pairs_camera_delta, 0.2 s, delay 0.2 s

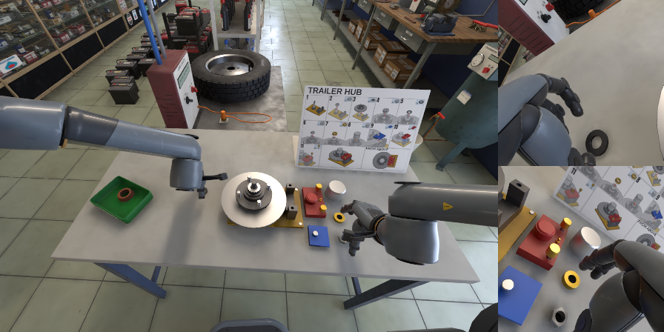R 280 175 570, -2 67 75, 21 -73 65, 96, tips 17 -13 122, 29 106 123, 6 107 124, -13 40 67. L -167 70 712, -1 65 76, 29 72 -62, 28, tips 18 -15 109, 27 -77 110, 6 -43 75, -13 -40 66. Head -2 49. Camera 1479, 0 -66 -75

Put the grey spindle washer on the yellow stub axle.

R: position x=+0 y=+0 z=+0 thumb thumb_x=+0 thumb_y=+1 thumb_z=+0 index index_x=+0 index_y=+0 index_z=+1 middle middle_x=+0 middle_y=+0 middle_z=+0 ring ring_x=+0 ring_y=+0 ring_z=+0 | L: position x=+0 y=+7 z=+7 grip=-5 thumb thumb_x=+0 thumb_y=-3 thumb_z=-2 index index_x=+0 index_y=+3 index_z=-2 middle middle_x=+0 middle_y=+0 middle_z=-1 ring ring_x=+0 ring_y=+0 ring_z=+0
